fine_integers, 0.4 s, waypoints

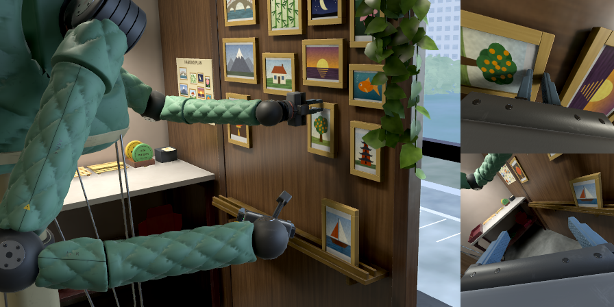R 369 -406 307, 63 76 -16, 71 -64 -30, 110. L 880 -113 509, 99 -12 1, -1 0 100, 18. Base. Camera -427 -1338 765, 58 78 -23, 79 -61 -5
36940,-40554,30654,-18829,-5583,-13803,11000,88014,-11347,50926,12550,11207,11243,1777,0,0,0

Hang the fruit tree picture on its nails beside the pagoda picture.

36978,-40556,30644,-18831,-5591,-13809,11000,87634,-11229,50204,12579,11230,11220,0,18,-4,2
